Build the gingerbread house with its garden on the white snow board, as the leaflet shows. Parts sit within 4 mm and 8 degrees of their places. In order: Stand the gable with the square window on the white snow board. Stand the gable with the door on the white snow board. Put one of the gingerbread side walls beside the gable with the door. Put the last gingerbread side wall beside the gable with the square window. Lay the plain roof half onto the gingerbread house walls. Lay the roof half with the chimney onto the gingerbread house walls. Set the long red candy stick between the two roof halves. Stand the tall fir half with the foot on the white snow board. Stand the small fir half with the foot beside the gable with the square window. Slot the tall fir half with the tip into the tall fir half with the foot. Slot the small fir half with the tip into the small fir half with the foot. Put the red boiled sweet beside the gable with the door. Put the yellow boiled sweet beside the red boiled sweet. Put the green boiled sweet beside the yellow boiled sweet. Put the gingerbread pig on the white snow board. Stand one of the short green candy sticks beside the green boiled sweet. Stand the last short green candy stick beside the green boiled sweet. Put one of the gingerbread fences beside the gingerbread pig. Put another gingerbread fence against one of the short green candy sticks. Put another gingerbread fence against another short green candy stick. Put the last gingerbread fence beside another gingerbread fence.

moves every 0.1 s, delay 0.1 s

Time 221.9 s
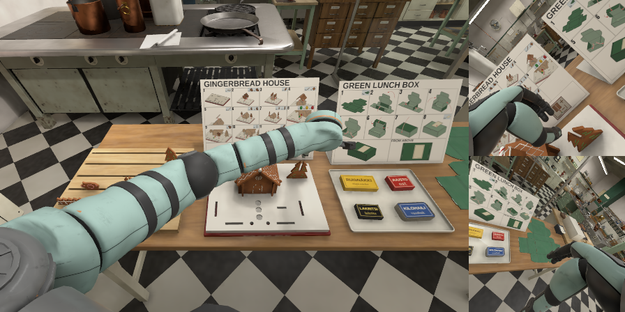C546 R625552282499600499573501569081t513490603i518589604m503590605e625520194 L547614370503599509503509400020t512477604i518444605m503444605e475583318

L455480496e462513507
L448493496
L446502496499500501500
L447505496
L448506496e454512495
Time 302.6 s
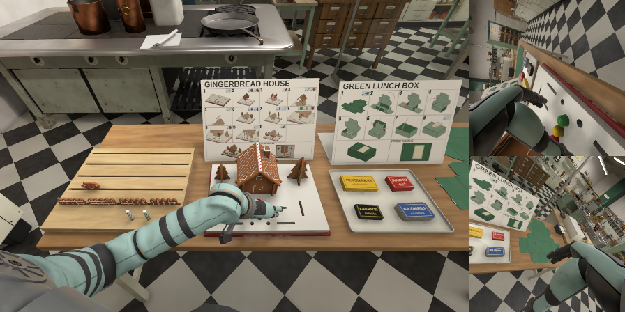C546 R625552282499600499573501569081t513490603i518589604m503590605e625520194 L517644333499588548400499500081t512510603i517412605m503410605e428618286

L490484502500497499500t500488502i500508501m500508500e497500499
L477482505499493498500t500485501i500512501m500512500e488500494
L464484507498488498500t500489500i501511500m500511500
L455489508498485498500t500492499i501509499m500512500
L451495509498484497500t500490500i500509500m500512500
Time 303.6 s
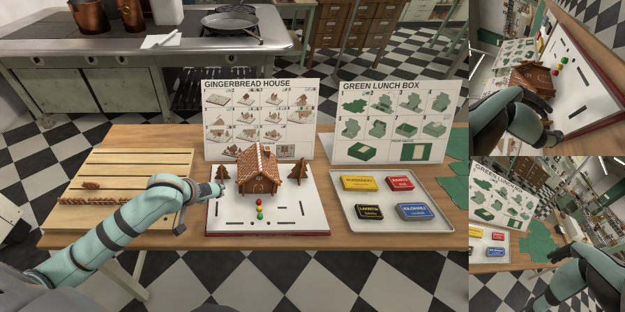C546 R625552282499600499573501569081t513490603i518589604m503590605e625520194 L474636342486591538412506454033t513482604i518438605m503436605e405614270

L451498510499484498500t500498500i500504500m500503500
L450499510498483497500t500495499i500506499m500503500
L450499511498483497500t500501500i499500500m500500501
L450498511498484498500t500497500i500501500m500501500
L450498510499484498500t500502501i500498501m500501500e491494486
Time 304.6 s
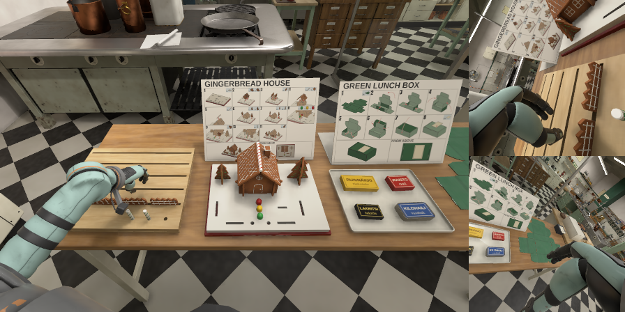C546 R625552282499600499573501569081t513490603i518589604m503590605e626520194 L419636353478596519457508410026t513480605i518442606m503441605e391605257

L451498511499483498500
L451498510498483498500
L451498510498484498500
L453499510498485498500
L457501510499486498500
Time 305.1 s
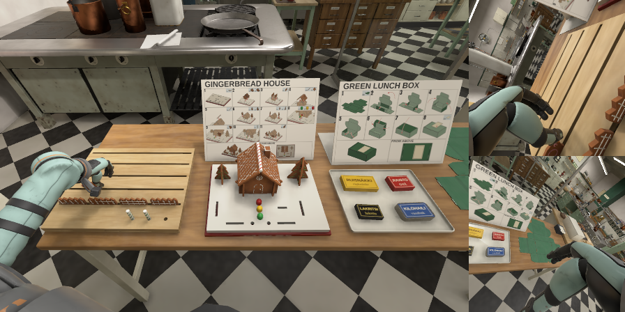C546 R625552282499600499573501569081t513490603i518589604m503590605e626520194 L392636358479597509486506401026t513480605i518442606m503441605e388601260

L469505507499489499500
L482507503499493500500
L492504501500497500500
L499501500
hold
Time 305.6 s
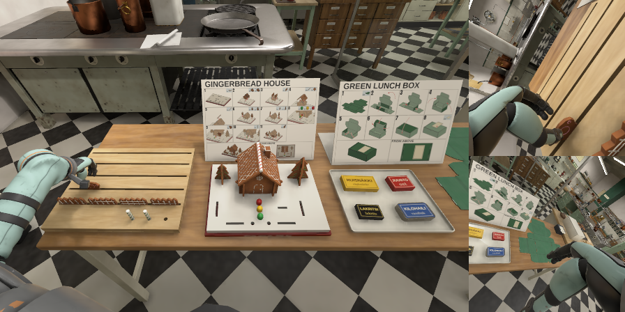C546 R625552282499600499573501569081t513490603i518589604m503590605e626520194 L382639360480598506498505400026t513480605i518442606m503441605e388601262

hold
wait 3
L501498499
hold
hold
hold
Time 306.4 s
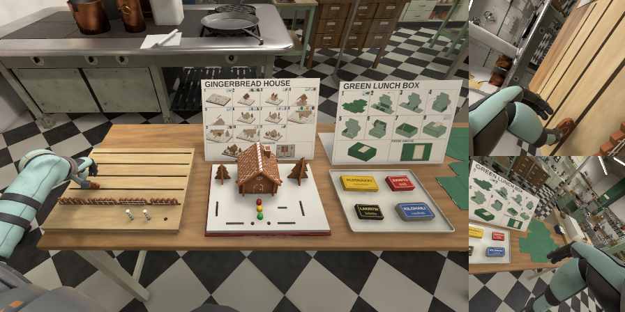C546 R625552282499600499573501569081t513490603i518589604m503590605e626520194 L382638360479598506498505400026t513480605i518442606m503441605e388601262

L500507500
L500515500
L500517499
L500514499
L501508499
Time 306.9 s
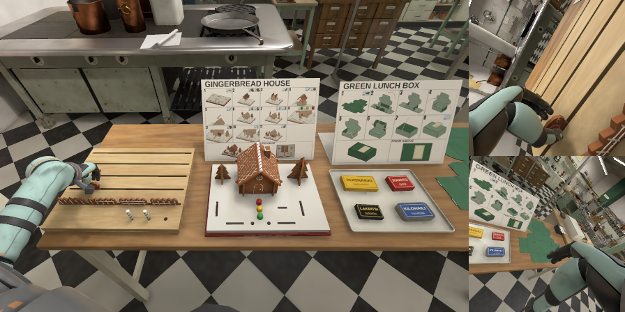C546 R625552282499600499573501569081t513490603i518589604m503590605e626520194 L382646361480598506498505400026t513480605i518442606m503441605e391604262

hold
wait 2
Lt500494500i500506500m500505500
hold
Li500506500m500505500
Lt500495500i500506500m500505500
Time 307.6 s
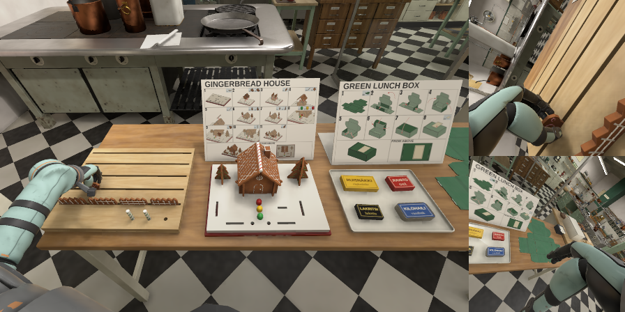C546 R625552282499600499573501569081t513490603i518589604m503590605e626520194 L383647360479598506498505400017t513475605i518446606m503445605e391604262

Lt500495500i500506500m500505500
Lt500495500i500507500m500505500
Lt500495500i500507500m500505500
Lt500495500i500506499m500505500
Lt500500499i500502499m500505500
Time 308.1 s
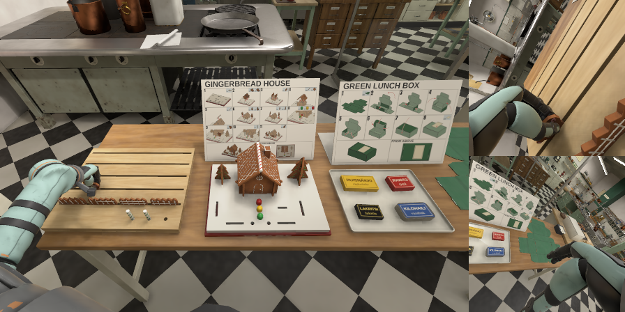C546 R625552282499600499573501569081t513490603i518589604m503590605e626520194 L383647360479598506498505400004t513470605i518454607m503453606e391604262

Lt500497499i500504499m500501500
Lt500492497i499507498m500501499
Lt501487496i499509497m500501498
Lt501486495i499510496m500503498
Lt501487496
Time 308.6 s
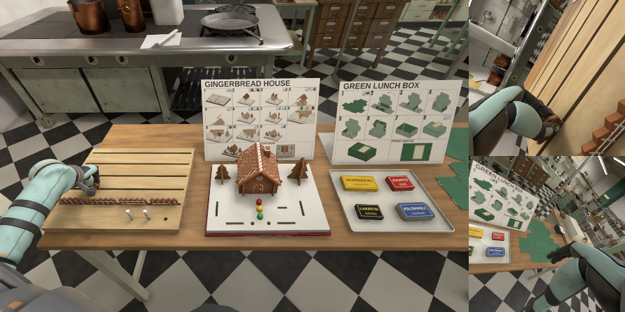C546 R625552282499600499573501569081t513490603i518589604m503590605e626520194 L383647360479598506498505400002t513469605i518455606m503454605e391604262

hold
hold
L500487499
L501475499e495495501
L506468499499500500500e495493502
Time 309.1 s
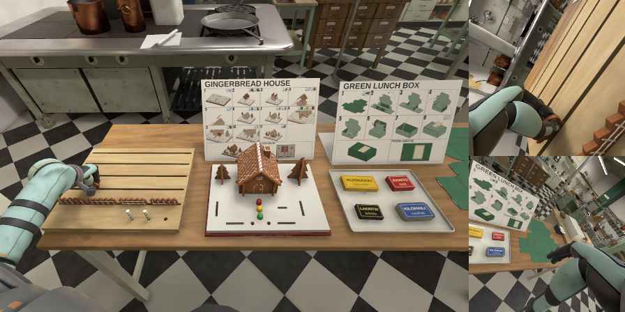C546 R625552282499600499573501569081t513490603i518589604m503590605e626520194 L383643360479598506498505400002t513469605i518455606m503454605e390603262

L514465498
L529469496497500500500
L543479494495500501500
L551488494495500501500
L554494494495500500500
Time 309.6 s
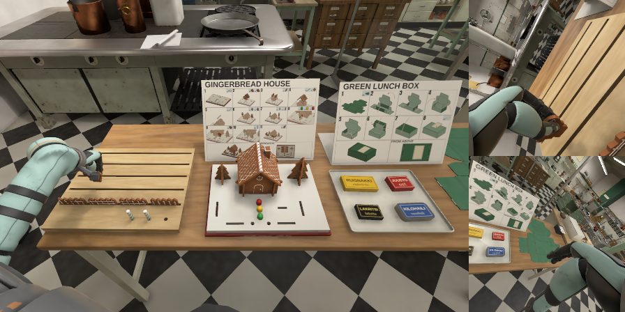C546 R625552282500600499573501569081t513490603i518589604m503590605e626520195 L398629359478598501498500400002t512469605i518455606m503454605e390602266

L554497494494500500500
L554499493494500500500
L553499492495500500500
L553499491496500500500e527516520
L553499490496500500500
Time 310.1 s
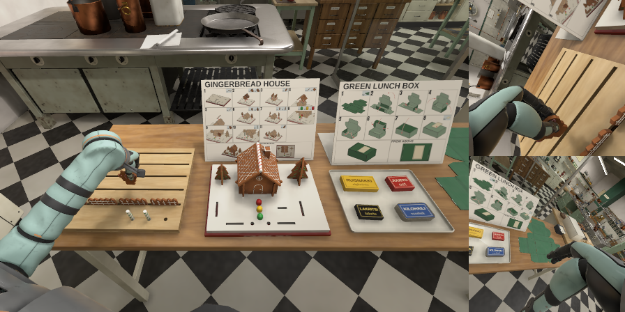C546 R625552282500600499573501569081t513490603i518589604m503590605e626520194 L427629355477597492499491400002t512469605i518456606m503454605e400608277

L553499489497500500500
L552498488498500500500
L551498486
L551499483501500499500
L550499481503500499500
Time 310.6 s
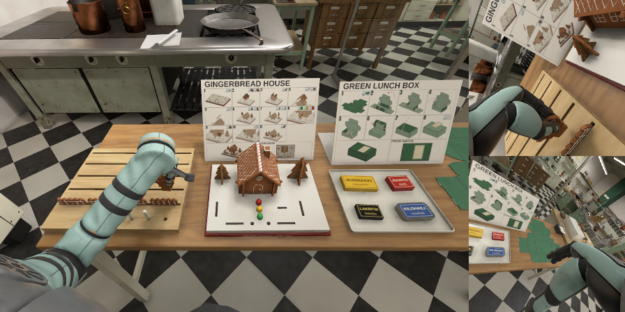C546 R625552282499600499573501569081t513490603i518589604m503590605e625520194 L456628348477597488499488401002t512469605i518456606m503454605e421617284

L548499477505500499500
L547499475508500499500e528511493
L548499478508500499500e527507497
L549499484507500499500t503487496
L551499491505500498500
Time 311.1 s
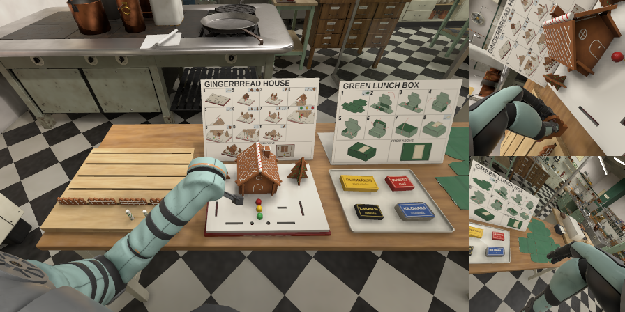C546 R625552282499600499573501569081t513490603i518589604m503590605e625520195 L484628338478598501499500400002t512469605i518456606m503454605e439622282

L552500496503500499500
L552499501502500499500e540493513
L552498504e538488517
L550499506
L549500507
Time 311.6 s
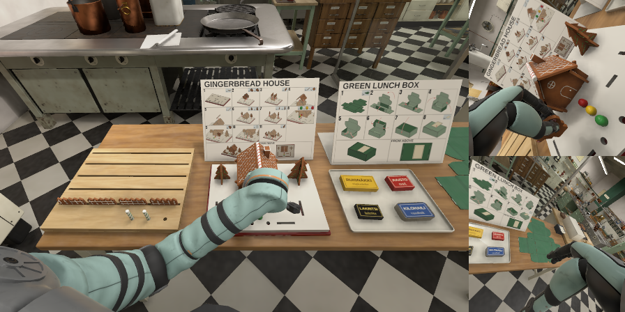C546 R625552282499600499573501569081t513490603i518589604m503590605e625520194 L514629338479598505500505400002t513469605i518455606m503454605e462618288

L547503507
L542508507e528480516
L532514506e518483515
L521519504e511488510
L510517502e504494506
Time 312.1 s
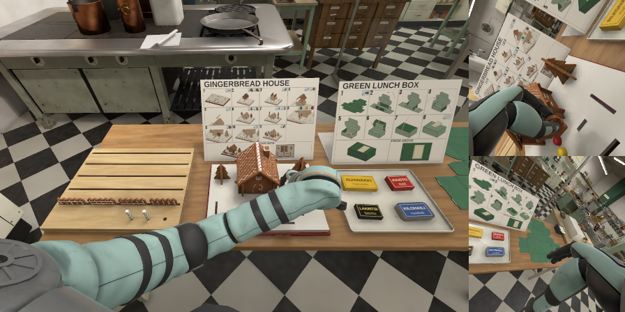C546 R625552282499600499573501569081t513490603i518589604m503590605e625520194 L537634341478597505500505400002t513469605i518455606m503454605e476608295

L501511501e499498503
L497505500500500499500e498500502
hold
hold
L499499500
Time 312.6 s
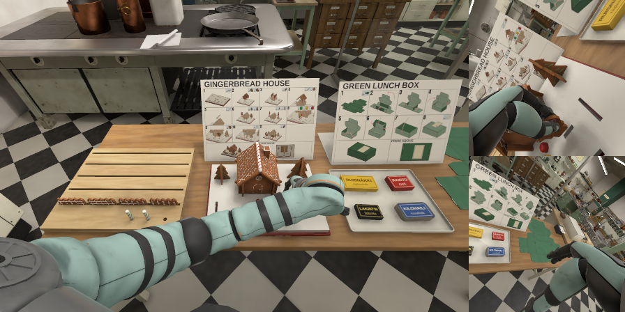C546 R625552282499600499573501569081t513490603i518589604m503590605e625520194 L538638342479598505500505400002t513469605i518455606m503454605e476608296

hold
L498501500500498499500
L498503500500496499500
L499504500499496500500
L499504500499496500500e503496503
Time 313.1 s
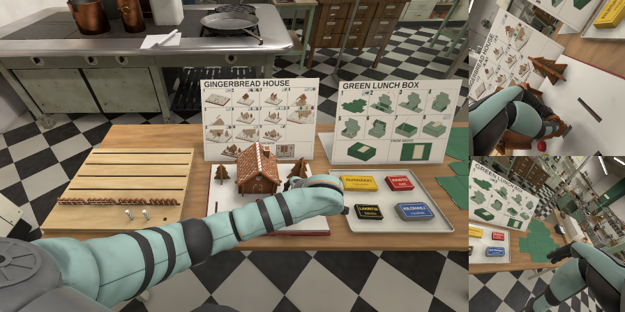C546 R625552282499600499573501569081t513490603i518589604m503590605e625520194 L538640342479598504504505400002t513469605i518455606m503454605e477608295

L499504500e500497505
L499504500e499498503
L498504500e499498503
L498503500e499498503
L498504499e499499502
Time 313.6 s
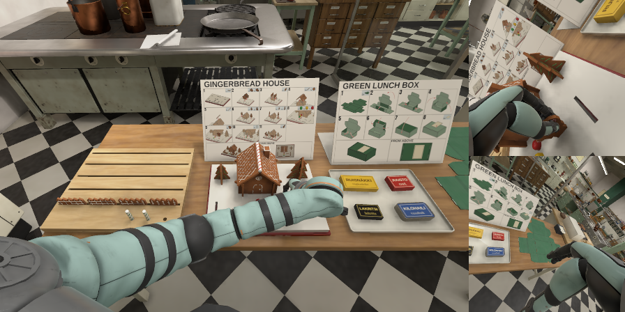C546 R625552282499600499573501569081t513490603i518589604m503590605e625520194 L538643342479598503506504400002t513469605i518455606m503454605e476607297

L499504499
L499504500
L499503500
L499501499
hold
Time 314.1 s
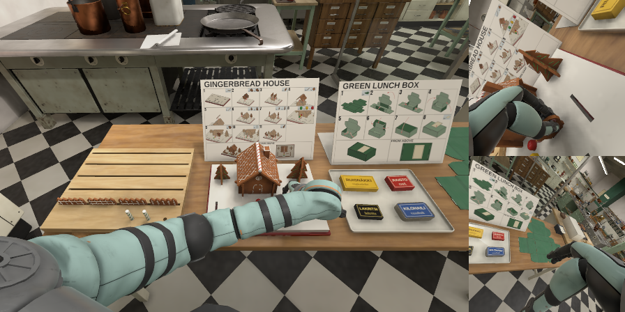C546 R625552282499600499573501569081t513490603i518589604m503590605e625520194 L538646342479598503506504400002t513469605i518455606m503454605e476607297

hold
Lt502489496i499509497
Lt501495498i499504498m500502499
Lt500501500i500500499m500499500
Lt500501500i500499500
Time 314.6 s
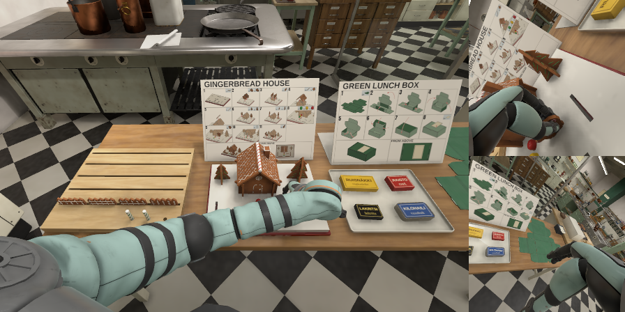C546 R625552282499600499573501569081t513490603i518589604m503590605e625520194 L538646342479598503506504400003t513470605i518455606m503454605e476607297

Lt500501500i500498500m500498500
Lt500502500i500498500m500497500
Lt500504500i500496500m500496500
Lt500504500i500494500m500496500
Lt500502500
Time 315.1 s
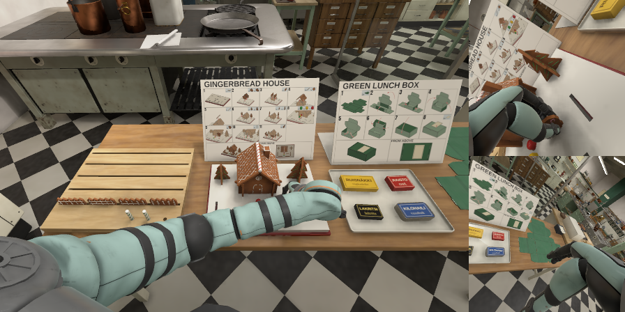C546 R625552282499600499573501569081t513490603i518589604m503590605e625520194 L538646342479598503506504400012t512474605i518450606m503449605e476607297

hold
hold
Li500500499
hold
Lt500499500
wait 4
L498499499
hold
hold
L498485500t500501499
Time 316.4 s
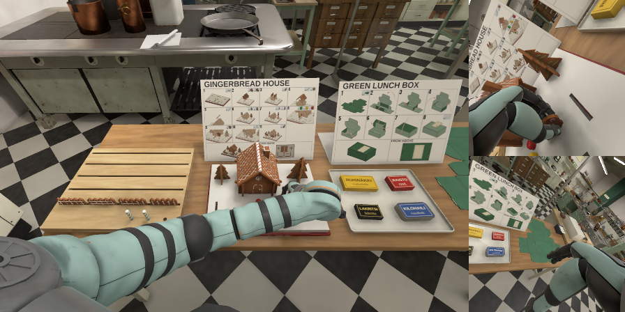C546 R625552282499600499573501569081t513490603i518589604m503590605e625520194 L538646342479598503506504400013t512473605i518448605m503448605e476607297

L497473499t500505499i500496500m500496500
L491475493500501499500
L483482487500503499500
L471490481499506499500e472519490
L461496477499508498500e460522487
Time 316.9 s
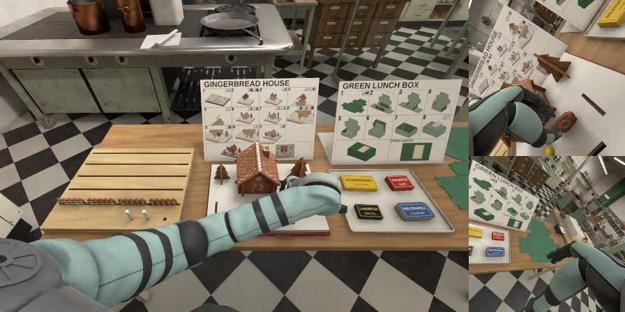C546 R625552282499600499573501569081t513490603i518589604m503590605e625520194 L533636338481598503502504400022t512478604i518444605m503444605e469613293

L454498479498509498500e453520487
L450498483496509498500e449515489
L448499489495509498500e446509493
L448498494494509497500e443501496
L448498498493509497500e440494498
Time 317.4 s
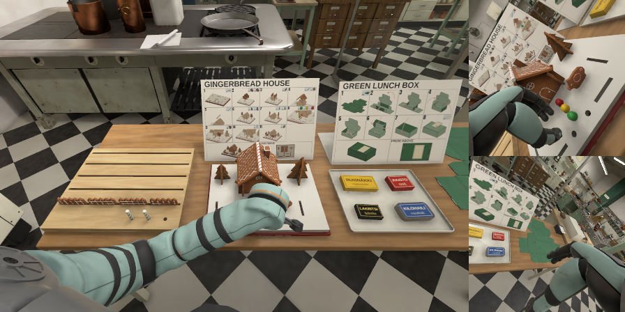C546 R625552282499600499573501569081t513490603i518589604m503590605e625520194 L508635329488599501485499401022t512478604i518444605m503444605e439619288

L447499502493509497500
L447499504494509497500
L448498505494509496500
L448498506493509496500
L448497507494508497500
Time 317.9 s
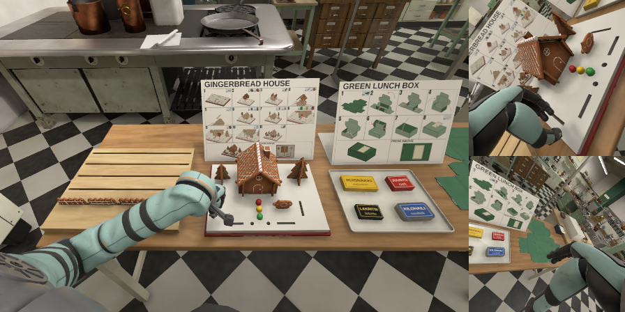C546 R625552282499600499573501569081t513490603i518589604m503590605e625520194 L480635330494599491467490406022t512478604i518444605m503444605e405608285

L449497506496508497500
L449498505497509497500
L449498504498509497500e464471472
L449497503499509497500e471475469
L449497501502509498500e476479466
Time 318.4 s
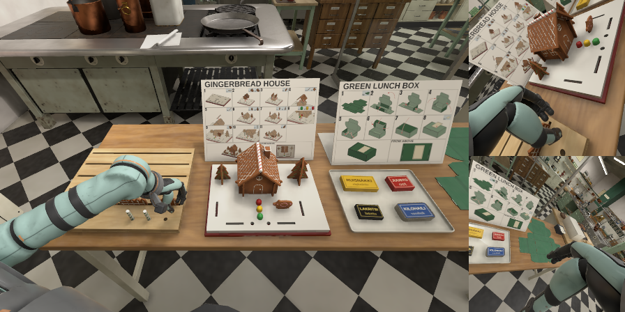C546 R625552282499600499573501569081t513490603i518589604m503590605e626520194 L452634333498599485451486414022t512478604i518444605m503444605e383591271

L449498499505508498500
L450499496508508498500
L453500494510508498500
L463504495509507499500
L475511496506505500500
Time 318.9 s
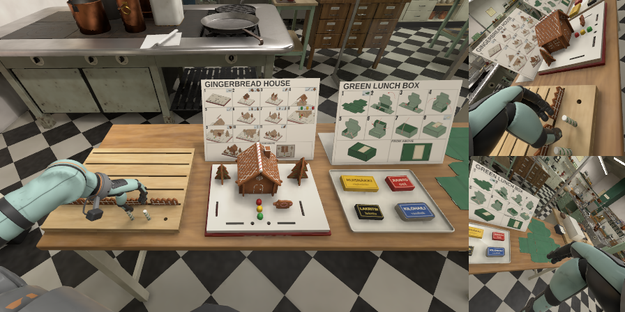C546 R625552282499600499573501569081t513490603i518589604m503590605e626520195 L425634333502600498437500422022t512478604i518444605m503444605e377585250

L488519498e507514488
L497522500
L501514500
L501504499
hold
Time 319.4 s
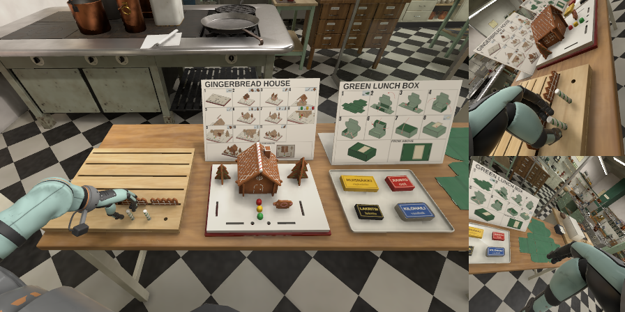C546 R625552282499600499573501569081t513490603i518589604m503590605e626520194 L421642332502600501435502424022t512478604i518444605m503444605e379590247

hold
Lt500496500i500504500m500505500
hold
Lm500505500
Lt500497501i500504501m500505500
